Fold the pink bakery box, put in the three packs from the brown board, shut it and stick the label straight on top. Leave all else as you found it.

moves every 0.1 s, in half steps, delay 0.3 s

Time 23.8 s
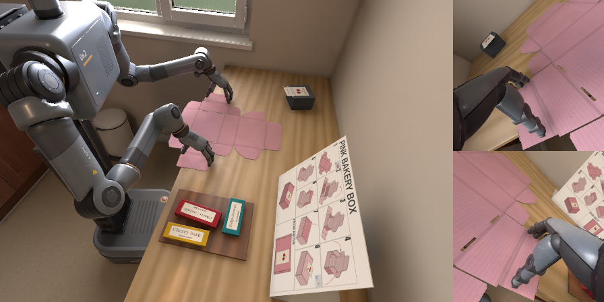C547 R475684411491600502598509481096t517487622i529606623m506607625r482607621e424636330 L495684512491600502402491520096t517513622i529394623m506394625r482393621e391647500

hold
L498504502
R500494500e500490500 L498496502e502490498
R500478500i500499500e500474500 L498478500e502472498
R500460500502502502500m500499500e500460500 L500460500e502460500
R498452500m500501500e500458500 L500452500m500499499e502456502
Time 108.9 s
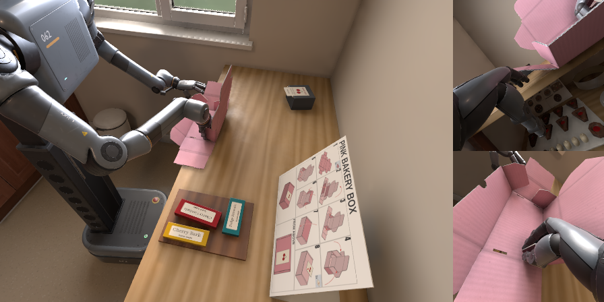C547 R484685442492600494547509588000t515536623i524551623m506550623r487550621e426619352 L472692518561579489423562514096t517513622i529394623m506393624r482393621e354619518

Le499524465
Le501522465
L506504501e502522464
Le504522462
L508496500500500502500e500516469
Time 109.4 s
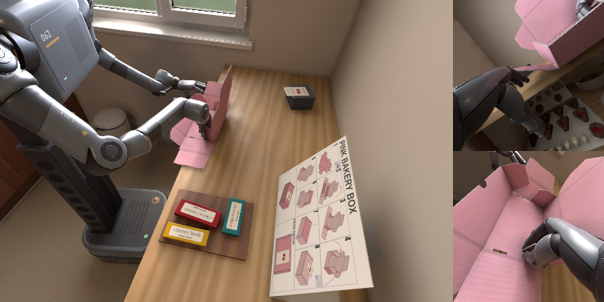C547 R484685442492600494547509588000t515536623i524551623m506550623r487550621e426619352 L472692518561579489423562514096t517513622i529394623m506393624r482393621e354625509

R501538488 L511472496500498508500e487494501
R501540488 L512450490501494515500e472474527
L508442479503486515500
L505442466501478513500
R501540488 L501448457500472510500
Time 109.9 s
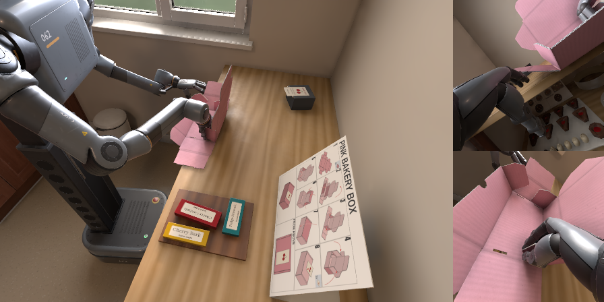C547 R484685442492600494547509588000t515536623i524551623m506550623r487550621e426619352 L473687518558581490420559513096t517513622i529394623m506393624r482393621e351625506

L498460451500468508500
L495472448501466504500
L495482446502470502500
L501490445500478502500
L513494450500488500500i500501500e502512443
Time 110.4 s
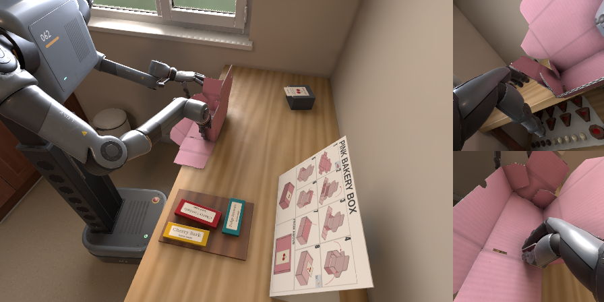C547 R484685442492600494547509588000t515536623i524551623m506550623r487550621e426619352 L471673507550586504414550493096t517513622i529394623m506393624r482393621e341624497

L531494461e516510499
L548494475500502502500e532514531
L555496483500506502500i500502501
L554498485i500504502
L552500484500506500500t501498501i499505502
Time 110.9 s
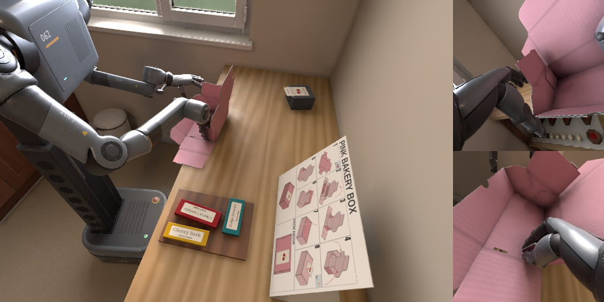C547 R484685442492599494547509588000t515537623i524551623m506550623r487550621e426619352 L472669495549586511416551480096t517513622i529396623m506393624r482393621e343628487

L544504487i500502500
L530506494t502497501
L515506499502500502500
Li500496499
Lt501498501i500498500
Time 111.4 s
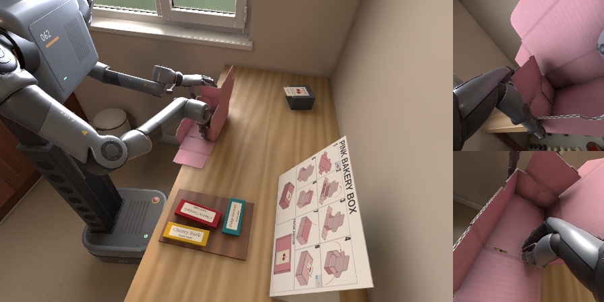C547 R484685442492599494547509588000t515537623i524551623m506550623r487550621e426619352 L483668492550586508415550484096t516514621i528400625m506393624r482393621e352631492

L508506500500500500500i500498500
Li500497499
L508506502i500496499
hold
hold
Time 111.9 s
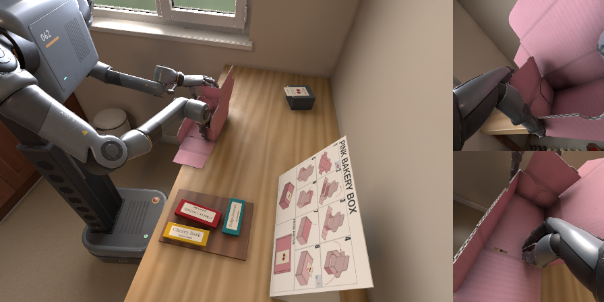C547 R484685442492599494547509588000t515537623i524551623m506550623r487550621e426619352 L483668491550586508415550484096t517513622i529396624m506393624r482393621e352631492

L509506498500508502500i500501501
L511506496500518502500
L511506494502526502500
L512506492502532502500
L514506491500536502500
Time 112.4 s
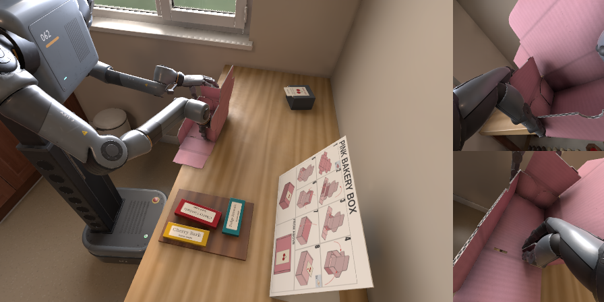C547 R484685442492599494547509588000t515537623i524551623m506550623r487550621e426619352 L483668491550587506414550488096t517513622i529394623m506393624r482393621e352630498

L515506489500536502500i500498499
L513506486499536504500i500497499
L513506484501536506500i500496499
L514508482503534513500t499497501
L514514482508530522500i500498499
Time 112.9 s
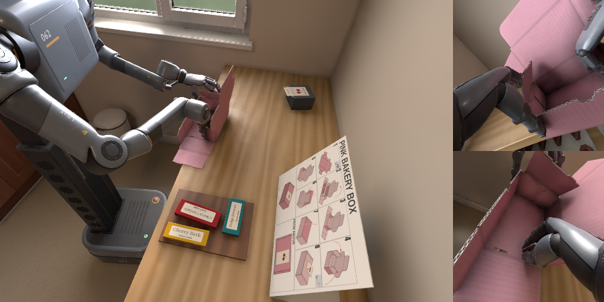C547 R484685442491599494547509588000t515537623i524551623m506550623r487550621e426619352 L485668489548587492414549514096t518513622i529396624m506393624r482393621e359619520

L513518484509526526500
L513518486512520529500
L504512499513522525500
L491500514508528518500m500501501
L481494523506534511500i500498499
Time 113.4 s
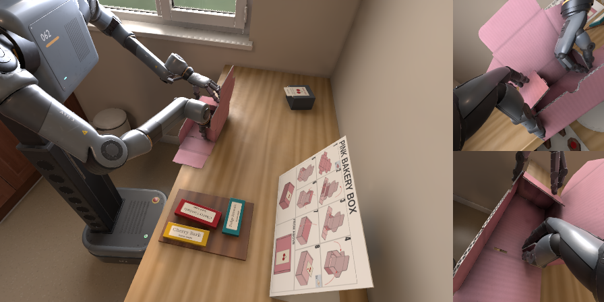C547 R484685442491599494547509588000t515537623i524551623m506550623r487550621e426619352 L486670485530594486415533540096t516513622i529395624m506393624r482393621e382598540

L482492527506536509500
L491496523505536507500t500501499m500504501
L505500517503536507500t500502499
L511502515505536507500i500496499e551466492
L513502515505536505500e543480491
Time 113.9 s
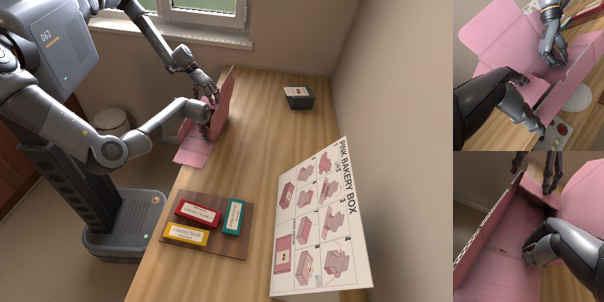C547 R484685442491599494547509588000t515537623i524551623m506550623r487550621e426619352 L481669489515598487427520565096t517511623i529396624m506392624r482393621e396575546

L510504512503532505500e535490491
L510504510503526505500e524500493
L507506506503514505500i500501500e517504495
hold
hold
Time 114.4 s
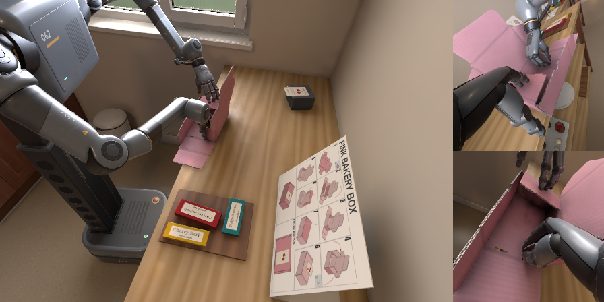C547 R484685442491599494547509588000t515537623i524551623m506550623r487550621e426619352 L482668493508599487450516585096t517513622i529393623m506393625r482393621e406570544

Lm500503500
L508506500500504500500t500490502i499508501m500504500r500504500
L514506501500516500500t500488502i499510502m500506500r501506500
L522506503502526502500i499509501m500506500r501506500
L526504501502532502500t500493500i499507500m500506500r501506500
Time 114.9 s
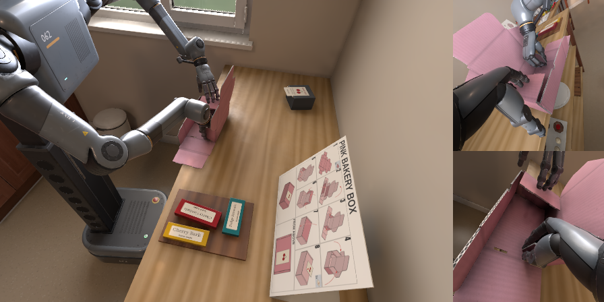C547 R484685442491599494547509588000t515537623i524551623m506550623r487550621e427619352 L482668493507599487454514588096t517512622i529395623m506393624r482393621e407570544

L525504499500534502500t500495500m500506500r501506500
L525506497500534502500t500494500i499506500m500506501r501506500
L524506495502534500500t500493500i499507500m500506500r501506500
L524506493502534500500t500493500i499506500m500506500r501506500
L524506493502532502500t500494500i499506500m500505500r501506500
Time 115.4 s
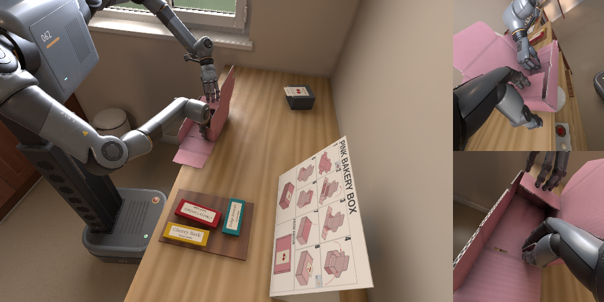C547 R484685442491599494547509588000t515537623i524551623m506550623r487550621e427619352 L486668493503599485479515597077t517498623i528408624m506401624r483404621e416574539

L522506492502532500500t500495500i499506500m500506500r501506500
L522506492500532500500t500496500i499506500m500506500r500505500
L520508492502532500500t500496500i499506500m500505500r500505500
L520510492504532501500t500497500m500505500r500505500
L514512491502520500500t500497500i500505500m500505500r500505500
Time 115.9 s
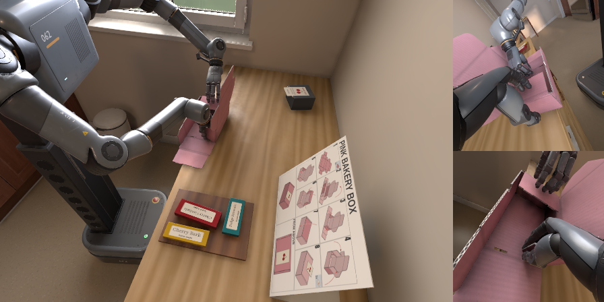C547 R484685442491599494547509588000t515537623i524551623m506550623r487550621e427619352 L490668491499599486510514598059t517489623i527416624m506411624r484413621e427579532

L508514493502506500500t500497500i500505500m500505500r500505500
L505514495t500497500i500505500m500505500r500505500
L505514495502498500500t500497500i500505500m500504500r500505500
L506514493t500497500i500504500m500504500r500505500
L504514493504498499500t499497500i500505500m500504500r500505500
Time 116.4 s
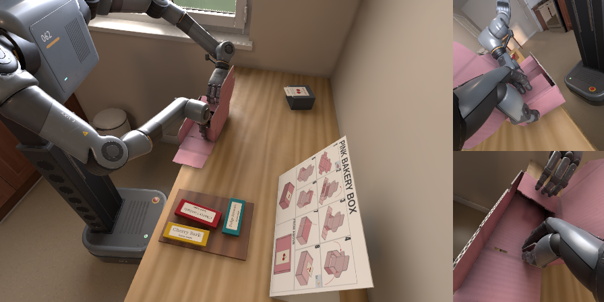C547 R484685442491599494547509588000t515537623i524551623m506550623r487550621e427619352 L492669489496599487528513595047t517484623i526421624m506419624r485421621e432582527

L504514493t499497500m500504500r500505500
L505514495502500500500t500496500i500499500m500504500r500505500
L505516497502500500500t500496500m500504500r500504500
L506518499504500499500t500496500m500499501r500504500
L506520501506498499500i500502500m500499500r500500501
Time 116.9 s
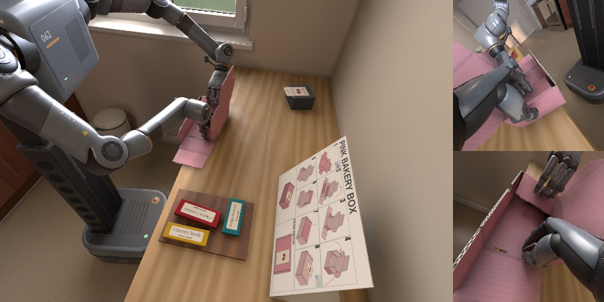C547 R484685442491599494547509588000t515537623i524551623m506550623r487550621e427619352 L491671487497599489528511595037t517480624i526428624m506425624r485429621e432582527

L506522501506498499500t501495499i500504500m500500501
L505522503506500499500m500501500
L507522504506500499500t501494499i500503500m500502500r500502499
L507522504506498499500i500503500m500502500r500503499
L505522503506498499500m500502500
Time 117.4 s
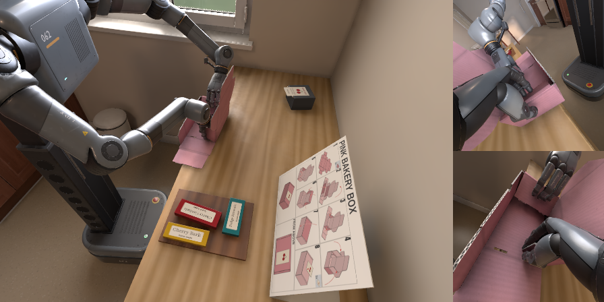C547 R484685442491599494547509588000t515537623i524551623m506550623r487550621e427619352 L491674487499600493529507596032t517476623i526428624m506426624r485431622e433582527

L505522503506498499500t500496500i500503500m500502500r500501500
L505522503508498500500t499495499i500504499m500503499
L507520504508500500500t499494499i500504499r500501500
L507518504506500499500t500494498i500504499m500503499r500502500
L506514501t501494499i500504500m500502500
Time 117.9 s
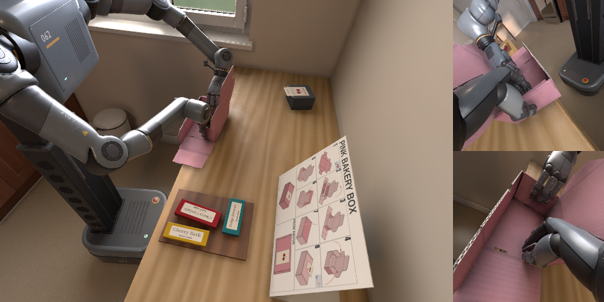C547 R484685442491599494547509588000t515537623i524551623m506550623r487550621e427619352 L492678488500600499528501596024t517471623i526431624m506429624r486433621e433583526

L504510499502498500500t501494498i500505499m500502500r500503500
Lt501492498i500505499m500502500
Lt501490498i500505499m500503500
Lt501489497i500505499r500503499
Lt501488497i500506499
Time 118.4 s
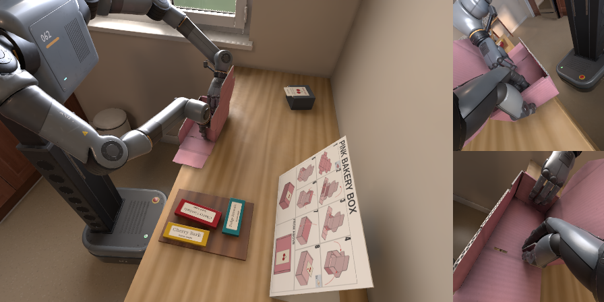C547 R484685442491599494547509588000t515537623i524551623m506550623r487550621e427619352 L492679488501600503528497596020t517469622i525434624m506433624r486434621e434583526

Lt502486496i500507498m500503499
Lt502485496i499508499m500504499
hold
L506508501t502483495i499509498m500504499
L506506501t502481494i499510497m500505498
hold
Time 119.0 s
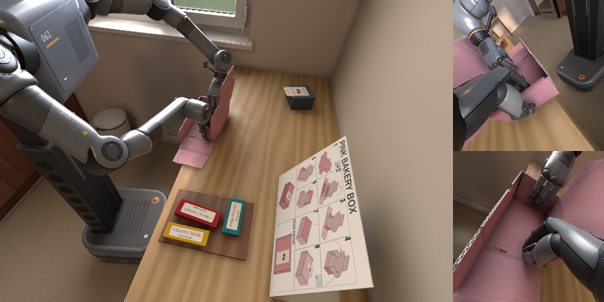C547 R484685442491599494547509588000t515537623i524552623m506550623r487550621e427619352 L492679488501600503528497596018t517469623i525435624m506434624r486435621e434583526

L506504499t503480493i499511497m500506498r500503499
Lt503479493
Lt503478492i499512496m500506498
Lt503477491i499512496m500506498
Lt503476491i499513496m500507498r500503500
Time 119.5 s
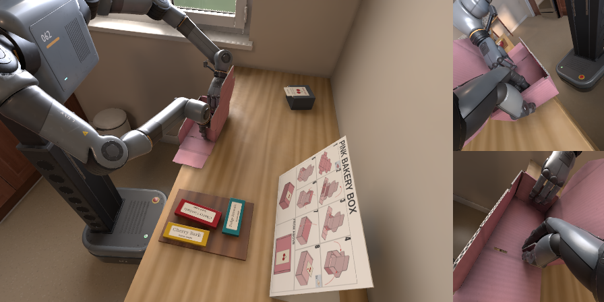C547 R484685442491599494547509588000t515537623i524551623m506550623r487550621e427619352 L492679488501600503528497596016t516468623i525436624m506435624r486436620e434583526

L505502497
Lt504475490i499512496m500506498r500503500
Lt504475490i499512496m500506498r500503499
Lm500506498
Lt504476490i499511496
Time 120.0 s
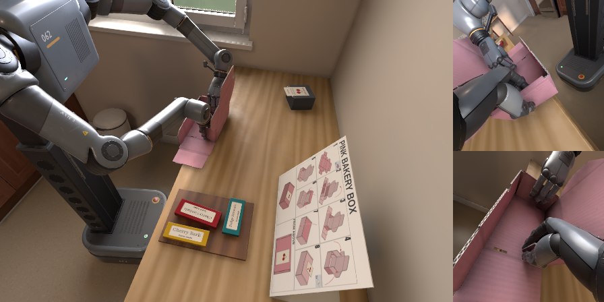C547 R484685442491599494547509588000t515536623i524551623m506550623r487550621e426619352 L492679489501600503528496596008t516464622i525440623m506439623r486438620e434582526

Lt504476490m500505498r500501500
hold
Lt504477491
Lt502489496i500505498m500502499
L504500491t500501500i500500499m500499500r500500499
Li500499500r500499500
L506500493t500500499i500498500m500498500r500497500
L507500495t500499499i500497501m500497500r500496500
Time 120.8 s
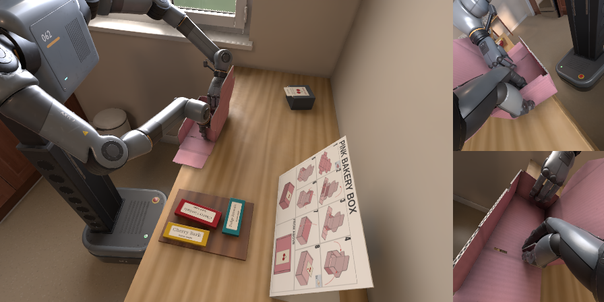C547 R484685442491599494547509588000t515536623i524551623m506550623r487550621e427619352 L492679489501600503528496596006t516464623i525442622m506441622r486441619e433582526

L507498495t500500499i500496500m500496500r500496500
Lt501510500i501489501m500490501r499490501
L506500499t501518500i502483502m500485502r499488502
L497492505502498500500t501521500i502483502m500484502r499487501
L483480511506494499500t500512500i501490501r499490500
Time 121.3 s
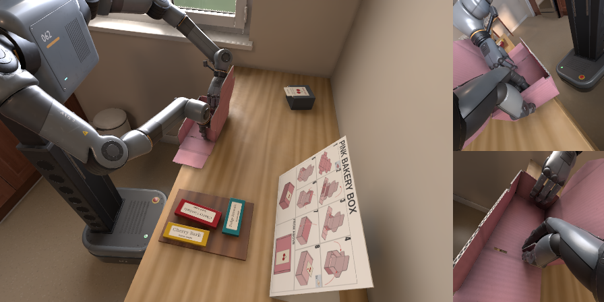C547 R484685442491599494547509588000t515537623i524551623m506550623r487550621e427619352 L492678488501600503528497596019t516471623i525436623m506435623r486434620e434582526

L479458512508488500500t500503500
L484432507508480500500r500497500e470430535
L497436514505474503500e472438527
L510462529503470507500e482472517
L514494532502476511500
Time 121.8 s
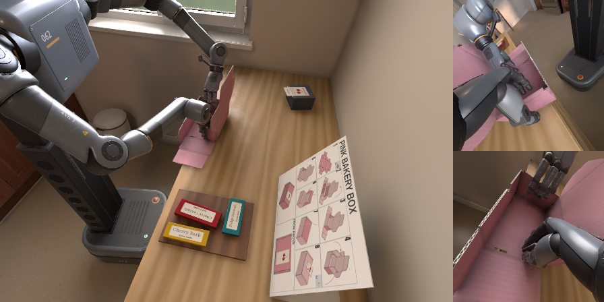C547 R484685442491599494547509588000t515537623i524551623m506550623r487550621e427619352 L487668490502600509519491598052t517488623i527420625m506419625r484419621e428571533

L514514523500484508500
L508528510
L505532503
L506524499
L505520503
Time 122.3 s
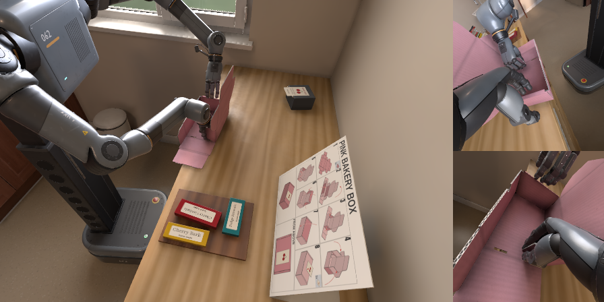C547 R484685442491599494547509588000t515537623i524551623m506550623r487550621e427619352 L487665496495599510501490599052t517488623i527420625m506419625r484419621e425568535

hold
Lr500497502
Lr500496502
hold
L507522506r500495502
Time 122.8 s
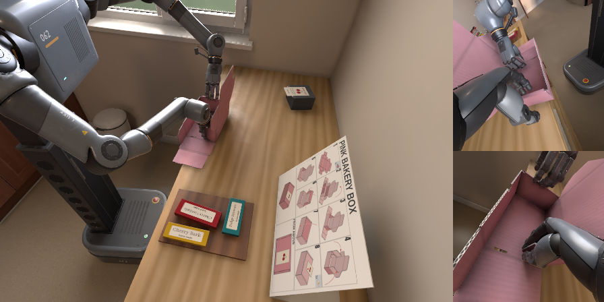C547 R484685442491599494547509588000t515537623i524552623m506550623r487550621e427619352 L488666495496600509501491600052t517488623i527420625m506419625r485422619e425569535

Lr500494503
L507524506
Lr499493503
L507524506505498505500r499492503
Lr499491503
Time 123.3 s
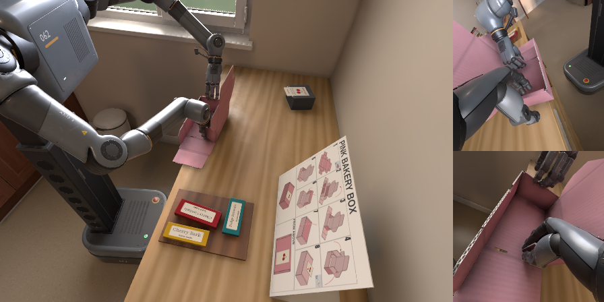C547 R484685442492599494547509588000t515537623i524552623m506550623r487550621e427619353 L488666495497600508502492600052t517488623i527420625m506419625r485422620e425570535

Lr499490502
hold
L507520506t500502501i500497500m500498500r499487502
L508506500505502505500r499486502
L512494490505508503500i500498500m500498500
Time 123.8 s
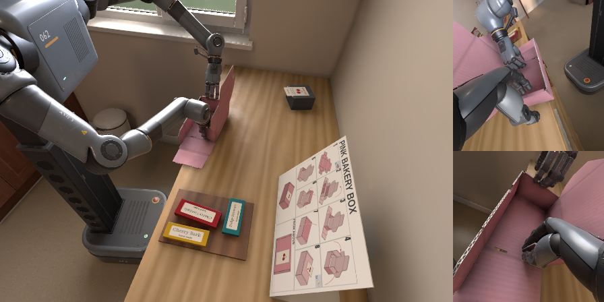C547 R484685442492599494547509588000t515537623i524552623m506550623r487550621e427619353 L488666495498600508501492600052t517488623i527420625m506419625r485421621e425570535

L516490471506520501500r499491500
L520494461507528497500r500504499
L518520463505528495500r501507499
L516548473503524496500r501507499
L512576484500518498500
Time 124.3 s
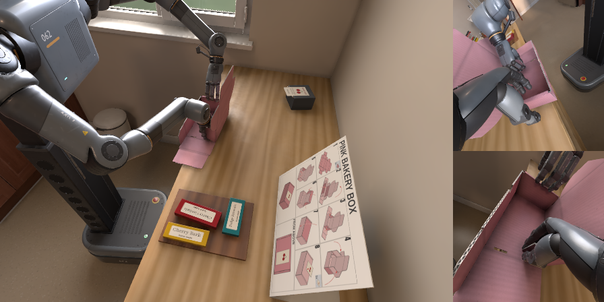C547 R484685442491599494547509588000t515537623i524551623m506550623r487550621e426619352 L489664491500599512514488598056t517490624i527417625m506417625r484410622e429569533

L508584491500510500500
L507570495500506500500
L506552499
L506540501
L506530499
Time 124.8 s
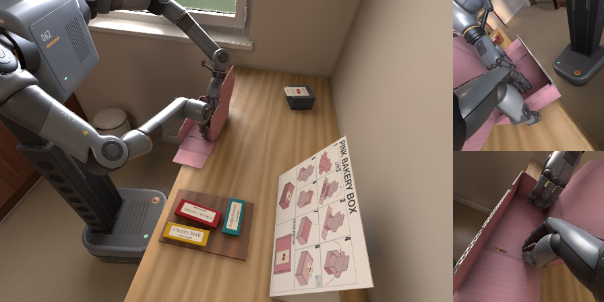C547 R484685442491599494547509588000t515537623i524551623m506550623r487550621e427619352 L491680486504599513528487595056t517490624i527417625m506417625r484416621e435580525

L506526501
hold
hold
R498536489495502503500t502509498i500498500m500498500r500499500 L507528506i500497501
R496532489493502494500t500502500i500499500m500499500r500499500 L507530506i500496501m500498501
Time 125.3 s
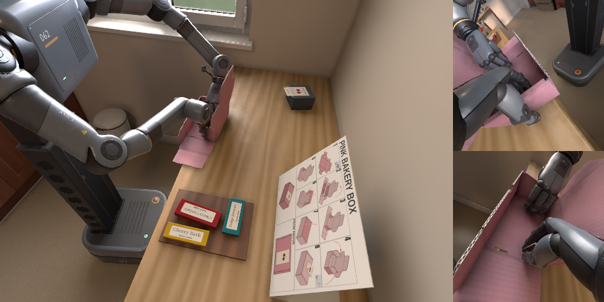C547 R484685442492599494547509588000t515537623i524552623m506550623r487550621e427619353 L491683486503599511528489595054t517490624i527419624m506418624r484416621e435583524

R496530489494502491500t500499500i500501500m500501500r500501500 Lm500497501
R496528489494502491500t500499500i500502500r500502500 L507530506i500495501
R498524489494500491500t500498499i500503500m500502499r500503500
R498520491494500491500t500497499i500503500m500502499 Li501494501m500497501
R500518492493500492500t501492500i501509501m500511500r499507499 Lm500496501
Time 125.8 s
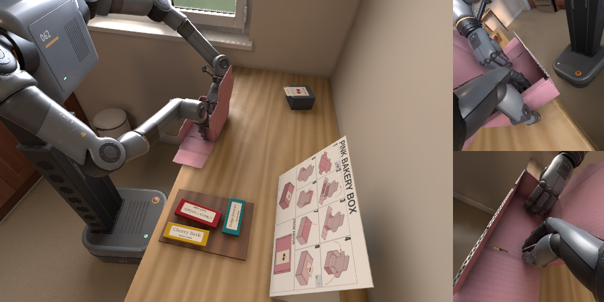C547 R484684441500600491549507587000t515535623i524553623m506552624r487552621e424621351 L491684486503599510529490595054t517490624i527419624m506418624r484416621e435584524

R501512494495500495500t501488501i502517502m500513501r499512500
R501488494496500497500t501485501i502525502m500515501r499516500 Li501493501
R501460494t501483500i503528502m500515501r498517501 Lm500496501
R503434496t501483500i502525500m500517501r498518500
R496426497t501482500i501516500m500517501r498521500e513480476 Lm500495501
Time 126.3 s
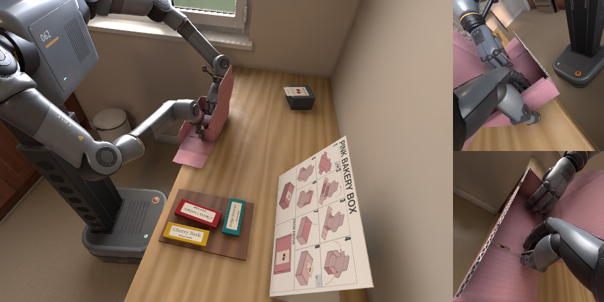C547 R482683440508599488549506587028t516523624i526569624m506566624r486565621e422622349 L491684486503600510529490595054t517490624i527419624m506418624r484416621e435584524

R480434490502506502500t500483500i501513500m500519500r499517501e500490469 Li501492500
R461448480504514503500t500485500i501509501m500521500r498519500
R441472469505520503500t500486498i501508500m500519499r499515499
R426492462507524504500r499510499 Li501492501m500496502
R418502460509526504500i500504499r499506499
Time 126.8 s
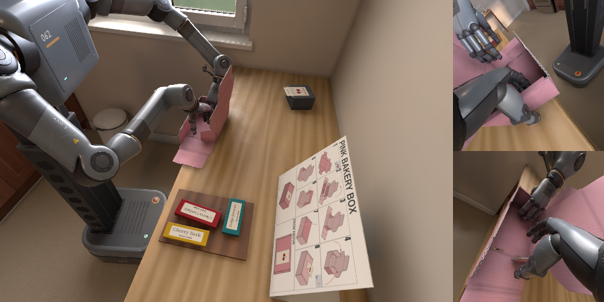C547 R476665437507599489553505584086t517495624i528599625m506596625r483595622e421620341 L491684486502600509529490595056t517490624i527418624m506417624r484416621e435584524

R416504460509528504500m500501500
R416504462507528504500
R418508462507528504500r500501500
R427524468507528504500
R437546477508526502500
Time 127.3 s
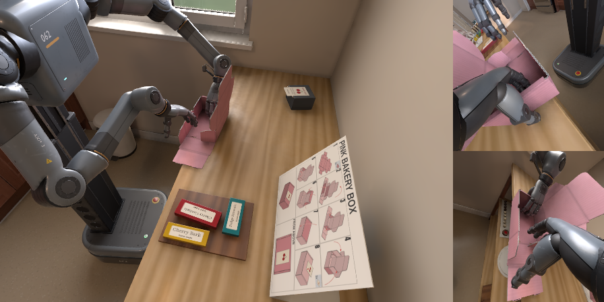C547 R453663427504600497572499569096t517487622i529606624m506607624r482606621e399627329 L491683486503600509529490595055t517490624i527418625m506417624r484416621e435584524

R458570493504522499500 Li501491501
R485586505502518498500e454510517 Li501491500
R525568499500512502500
R560540486496506507500
R586516489496496509500 Li501491500
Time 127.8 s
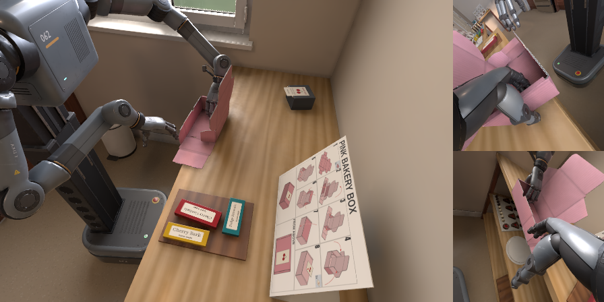C547 R438676422504600502586495551096t517487622i529606624m506607624r482607621e377630328 L491683486503599510529490595056t517490624i527418625m506417625r484416621e435584524

R598502502496484507500
R592498521497474504500 Li501490500
R578500539500472502500m500502500
R552502556502474502500i500502499
R529504567502480500500e557498539
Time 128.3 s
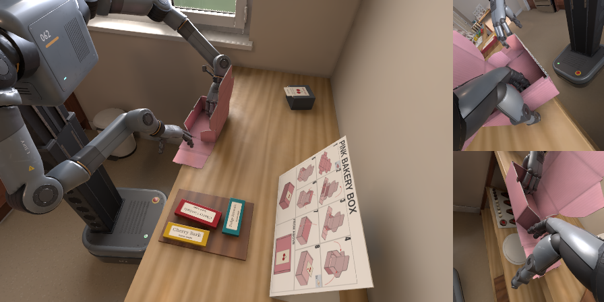C547 R458680422499600499581501558096t517487622i529604624m506607624r482607621e394629330 L491683486503599510529490595056t517490624i527418625m506417624r484416621e435583524

R509504563500486500500i500503499
R496504550500492500500i501506498
R496504530m500499500 Li501490500
Ri500504498
hold
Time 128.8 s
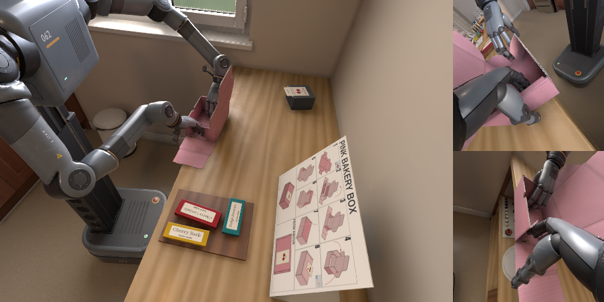C547 R463680437499600499571501571096t517487622i529605624m506608625r482607621e407628340 L491684486503600509529490595056t517490624i527418625m506417624r484416621e435584524

hold
hold
hold
R508506500 Li501490500
hold
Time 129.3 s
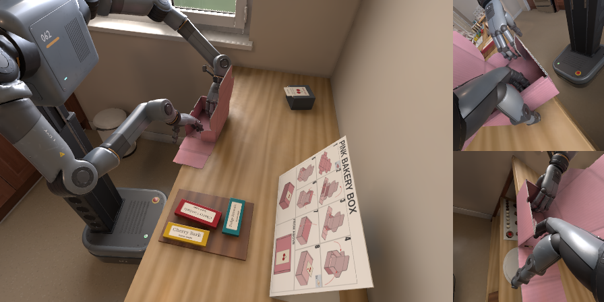C547 R462680438499600499571501571096t517487622i529605624m506607625r482607621e407629341 L491683486503600509529490595056t517490624i527417625m506417624r484416621e435584524

Li501489500
hold
hold
R513474497i501505498
R516442491 Lm500497501
R518422481500498500500
